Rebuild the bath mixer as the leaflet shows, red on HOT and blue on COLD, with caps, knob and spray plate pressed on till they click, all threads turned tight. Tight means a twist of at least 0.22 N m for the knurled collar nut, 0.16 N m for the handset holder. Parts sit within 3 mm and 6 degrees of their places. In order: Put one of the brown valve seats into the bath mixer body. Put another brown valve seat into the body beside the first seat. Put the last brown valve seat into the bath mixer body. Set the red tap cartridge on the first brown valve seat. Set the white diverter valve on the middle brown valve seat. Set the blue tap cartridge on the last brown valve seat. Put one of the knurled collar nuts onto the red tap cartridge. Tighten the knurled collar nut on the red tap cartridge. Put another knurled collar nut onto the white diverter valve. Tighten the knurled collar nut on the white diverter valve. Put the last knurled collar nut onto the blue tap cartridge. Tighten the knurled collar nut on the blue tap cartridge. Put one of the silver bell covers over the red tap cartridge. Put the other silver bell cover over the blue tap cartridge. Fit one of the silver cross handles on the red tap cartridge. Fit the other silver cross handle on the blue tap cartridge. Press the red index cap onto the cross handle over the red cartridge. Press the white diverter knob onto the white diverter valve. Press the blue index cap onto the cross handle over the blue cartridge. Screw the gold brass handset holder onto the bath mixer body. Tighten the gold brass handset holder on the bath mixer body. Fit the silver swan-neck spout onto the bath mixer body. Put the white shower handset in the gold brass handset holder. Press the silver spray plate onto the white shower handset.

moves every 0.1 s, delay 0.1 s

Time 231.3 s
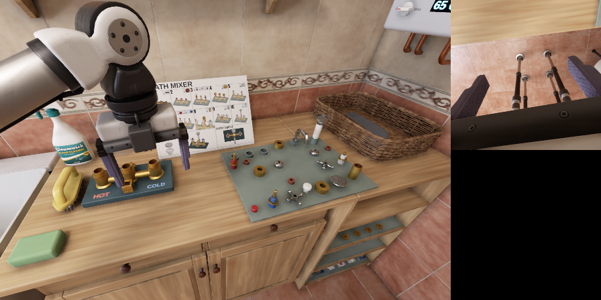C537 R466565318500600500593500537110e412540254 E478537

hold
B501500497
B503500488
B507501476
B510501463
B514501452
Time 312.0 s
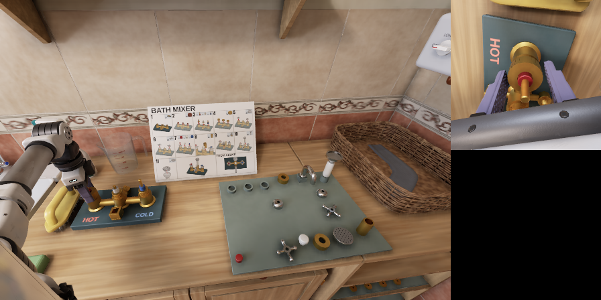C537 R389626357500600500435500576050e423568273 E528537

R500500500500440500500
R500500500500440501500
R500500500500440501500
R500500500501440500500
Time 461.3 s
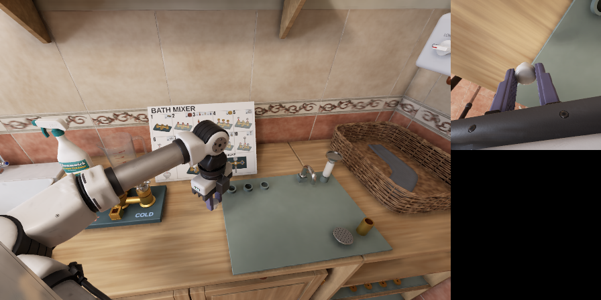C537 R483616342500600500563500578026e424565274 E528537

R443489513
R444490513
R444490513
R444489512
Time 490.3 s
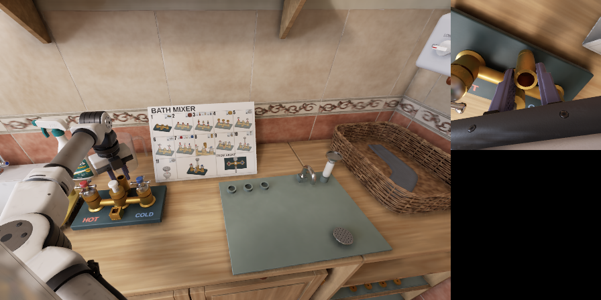C537 R409626372500600500584499554028e427571284 E528537

hold
hold
hold
hold
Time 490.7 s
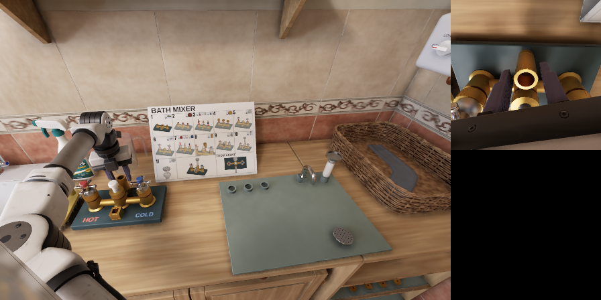C537 R408626372500600500594500535035e427571284 E528537

hold
hold
R500500500500477500500
R500500500500454500500
R500500500500441500500
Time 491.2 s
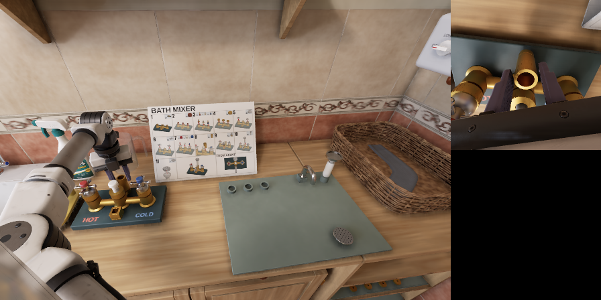C537 R409626372500600500573500568035e427571284 E528537

R500500500500441500500
R500500500501440500500
R500500500501440500500
R500500499501440500500
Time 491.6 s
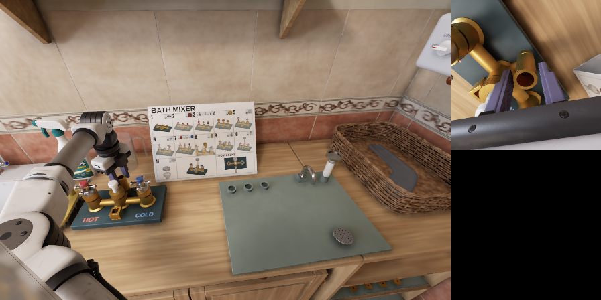C537 R409626372500600500510500600035e427570284 E528537

R500500500500440499500
R500500500500440499500
R500500500500440500500
R500500500500440501500
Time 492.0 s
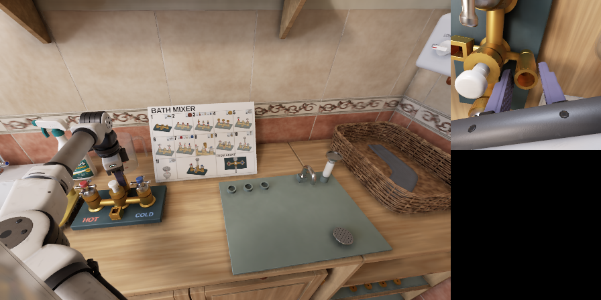C537 R409626372500600500433500575035e427569284 E528537

R500500500501440500500
R500500500501440500500
R500500500500440500500
R500500500500440500500
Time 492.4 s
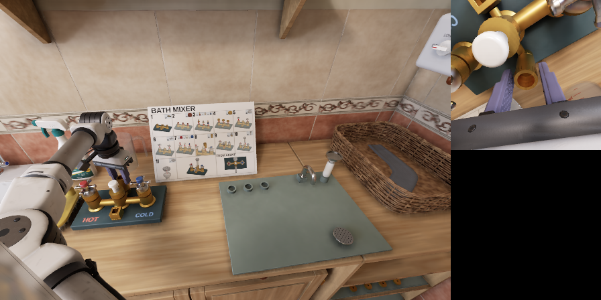C537 R409626372500600500400500501035e427568284 E528537

R500500500500440500500
R500500500501440500500
R500499500501441500500
R500500500500441500500
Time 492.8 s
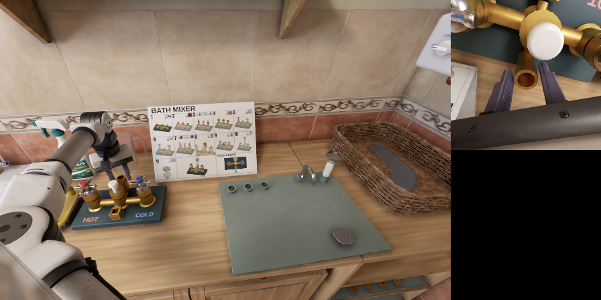C537 R409626372500600500431500428035e427566284 E528537

R500500500500440500500
R500500500500440500500
R500500500500440500500
R500499500500440500500
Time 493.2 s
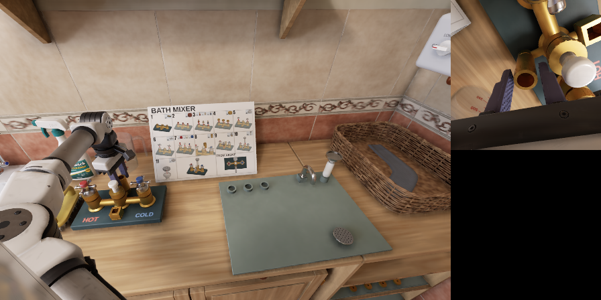C537 R408626372500600500506500400035e428564284 E528537

R500500500500440500500
R500500500500440500500
R500500500500440500500
R500500500500440500500e501498500
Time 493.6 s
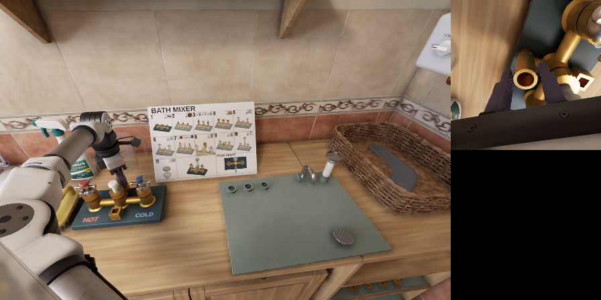C537 R409626372500600500584500446035e428562284 E528537

R500500500501444500465
R500500500500463500500
R500499500500489500500
R501500500500521500500
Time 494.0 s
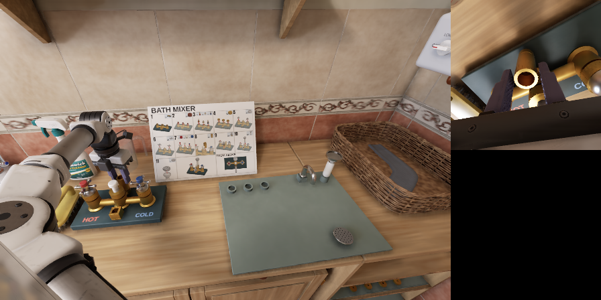C537 R409626372500600500598500482029e429561284 E528537

R500501500500544500500
R500501500500557500500
R500501500500560500500
R500501500500560500500
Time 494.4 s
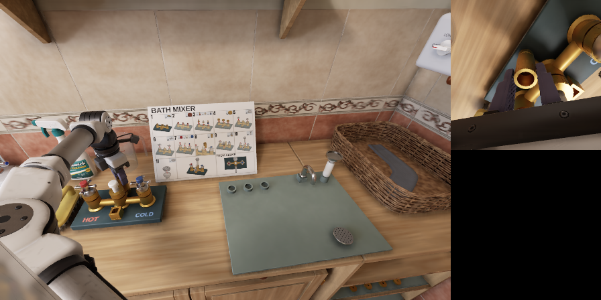C537 R408626372500600500566500425028e428563284 E528537

R500501500500560500500
R501501500499560500500
R501501500500560500500
R501501500500560500500
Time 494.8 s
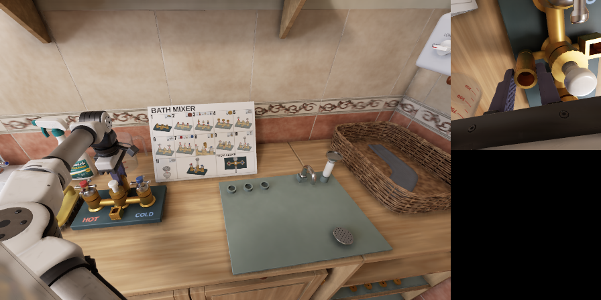C537 R409626372500600500480500402028e428565284 E528537

R500500500500560500500
R500500500500560500500
R501500499500560500500
R501500499500560500500
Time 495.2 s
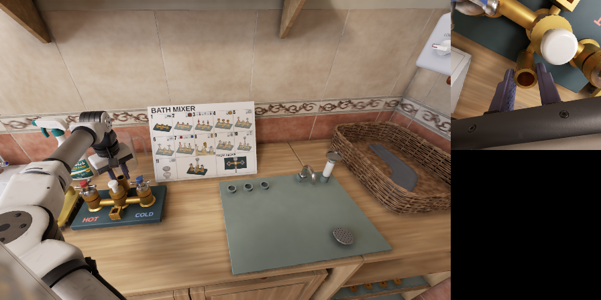C537 R409626372500600500420500440028e427566284 E528537

R501500499499560500500
R500500499499560501500
R500500499500560501500
R500500499500560500500
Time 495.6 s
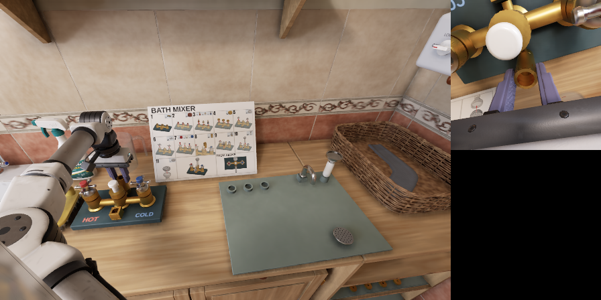C537 R409626372500600500404500528028e427568284 E528537

R500500499499560500500
R500500499499560500500
R500500499499560500500
R500500499500560500500
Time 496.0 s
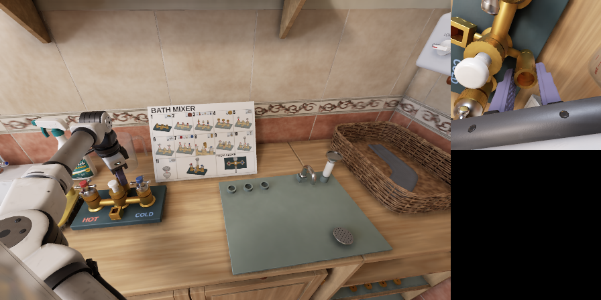C537 R409626372500600500456500590028e427569284 E528537

R500500499500560500500
R500500500499560501500
R500500500500560501500
R500500500500560500500
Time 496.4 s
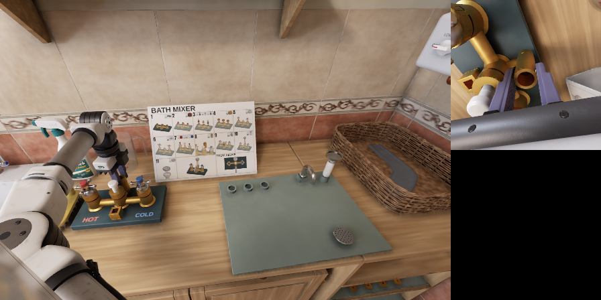C537 R409626372500600500536500593028e427570284 E528537

R500500500499560500500
R500500500499560500500
R500500500499557500510
R500500500500538500507
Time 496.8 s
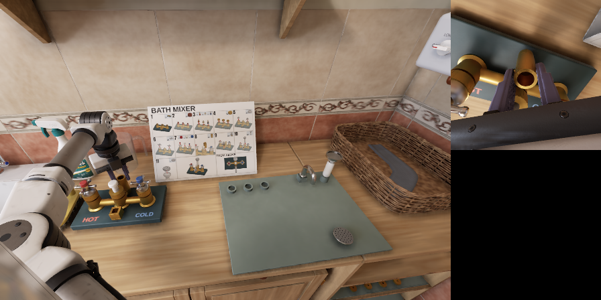C537 R409626372500600500592500540028e427571284 E528537

hold
hold
hold
hold
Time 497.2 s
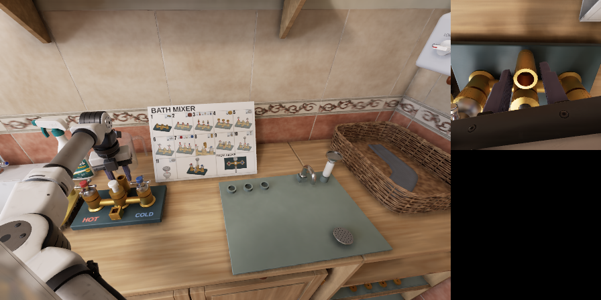C537 R409626372500600500594500534035e427571284 E528537

hold
hold
R500500500500477500500
R500500500500454500500
R500500500500441500500
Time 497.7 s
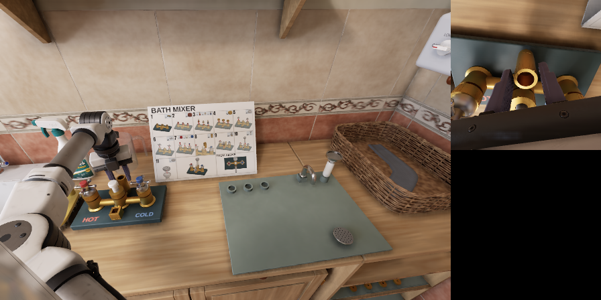C537 R409626372500600500574500568035e427570284 E528537

R500500500500441500500
R500499500500440500500
R500499500500440500500
R500500500500440500500
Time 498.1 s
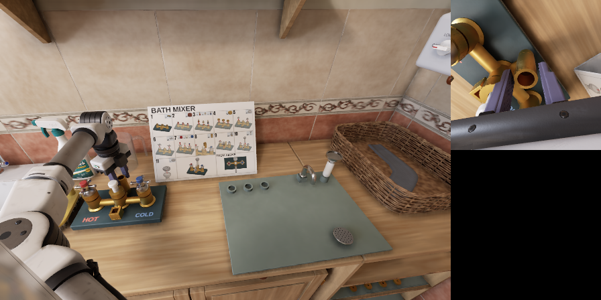C537 R409626372500600500510500599035e427569284 E528537

R500500500500440500500
R500500500501440500500
R500500500501440500500
R500500500500440500500e500502499
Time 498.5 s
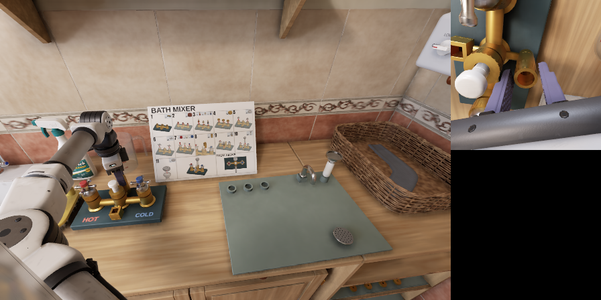C537 R409626372500600500434500575035e427568284 E528537

R500500500500440500500
R500501500500440500500
R500500500500440500500
R500500500500440500500
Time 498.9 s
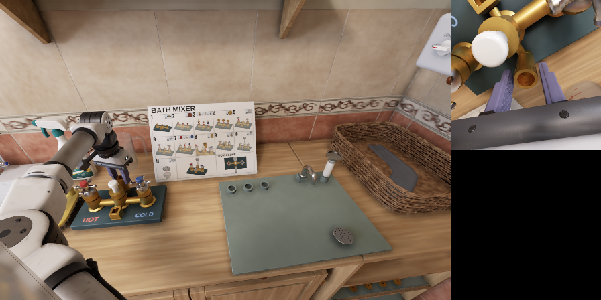C537 R409626372500600500400500492035e427568284 E528537

R500500500500440500500
R500500500500440500500
R500499500501440501500
R500499500501440501500
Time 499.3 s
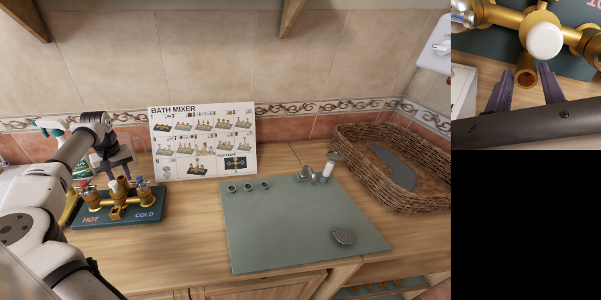C537 R409626372500600500439500421035e427567284 E528537

R500500500500440500500
R500501500500440499500
R500500500500440500500
R500500500500440500500
